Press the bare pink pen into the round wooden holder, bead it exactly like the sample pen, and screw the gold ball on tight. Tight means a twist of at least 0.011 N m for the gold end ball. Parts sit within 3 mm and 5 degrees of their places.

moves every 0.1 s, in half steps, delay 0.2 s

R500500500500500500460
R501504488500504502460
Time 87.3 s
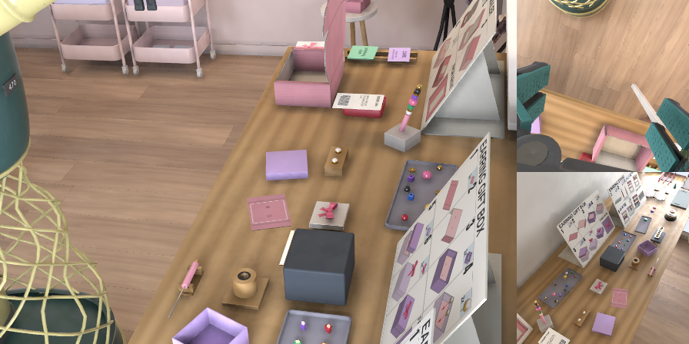C532 R426654688500600501520499598112e426584569

R504510468501510504460
R507518442504516507460
R509526418508522508460
R510530405508526510472
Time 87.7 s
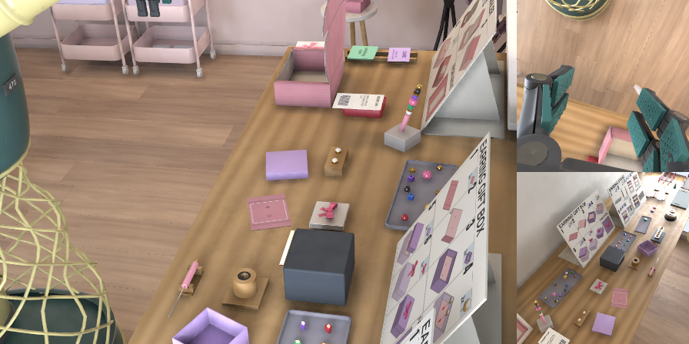C532 R427657681497600502527499596057e427586561

R511530402507526512500
R513532402507528512500
R511532402507528512500
R511532402507528512500
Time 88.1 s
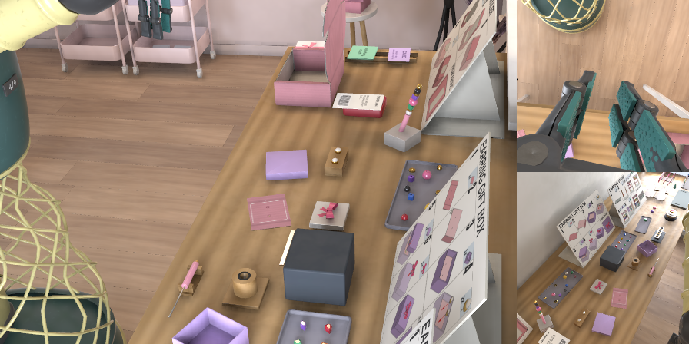C532 R429663662491599509544496590029e425591542

R511530402507528512500
R511532402507526512500
R513532402507526512500
R513532402507528512500
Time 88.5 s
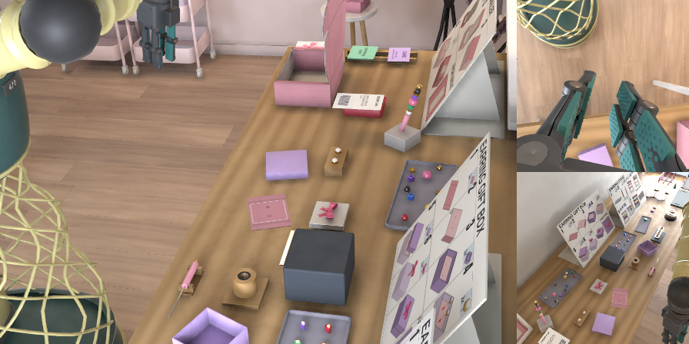C532 R431670640485597518562496578029e419599516

R511532402505528512500
R511530402505528512500
R512532404508528510500
R512532404510528509500
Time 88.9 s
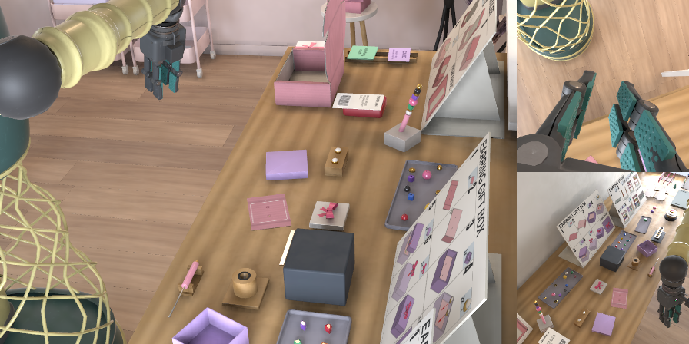C532 R434678615480594528580498560029e403611488

R513532402511526507500
R513532402512526503500
R512532404512528503500
R512532404512528503500
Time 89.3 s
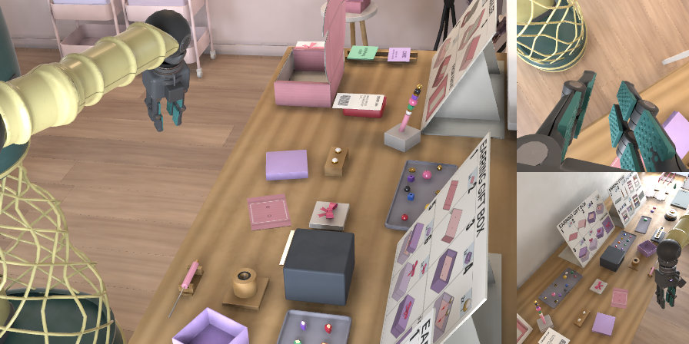C532 R437685596482590539589498545029e389618473

R513532402512528503500
R513530402514528503500e402544446
R513532402514528502500e406546455
R515532403512528501500
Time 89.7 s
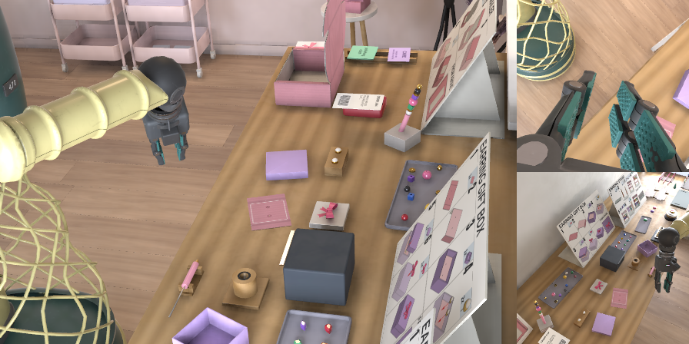C532 R439692574490586551597497524029e368627458

R514532405512526503500
R514532405512526503500
R512532404512526503500
R513534402512526501500
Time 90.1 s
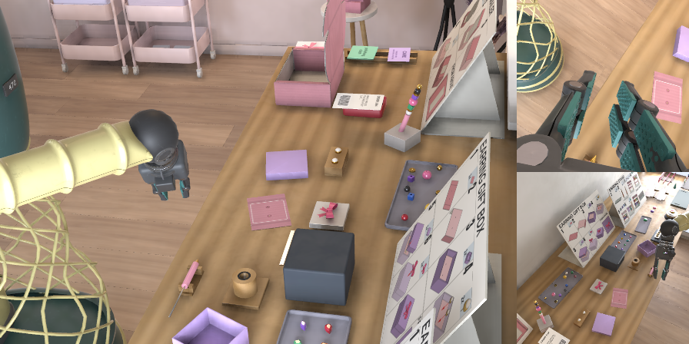C532 R442699552500580561600498503029e348636450

R513534402510524501500
R512532406508520500500
R513530410509518498500
R511526426506516500500
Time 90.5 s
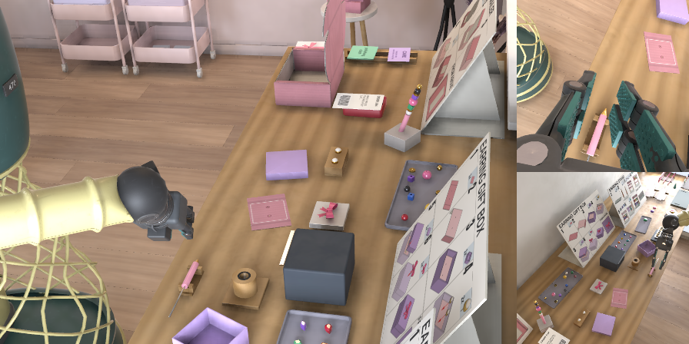C532 R445708527512573567598500482029e330641445

R508520446502510499500
R505510472500506498500
R502502492
hold
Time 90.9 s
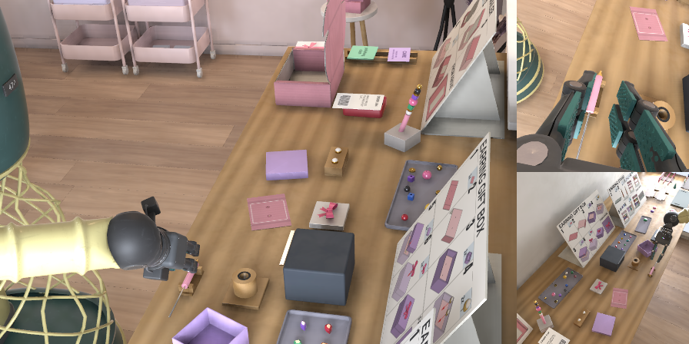C532 R447712515519571568597500474029e324643445

hold
R500500500
hold
R498504501500500500492
R492520498
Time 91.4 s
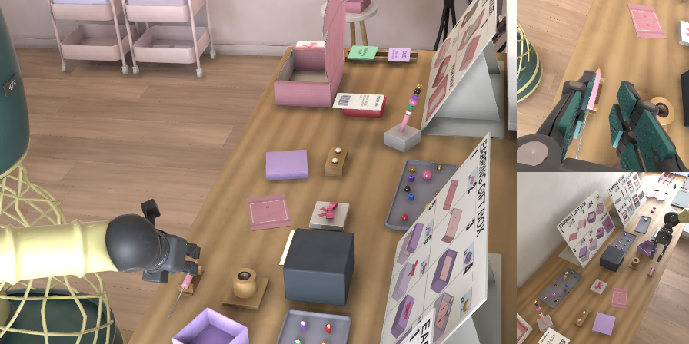C532 R447712514519571568596500474029e324643444

R487538495
R487548493
R491548496
R496538499
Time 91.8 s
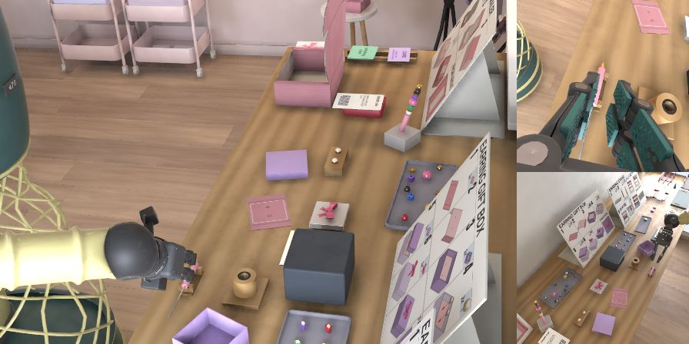C532 R445717513519571568596500474021e323644444

R498530501
R500516502
R500506502
hold
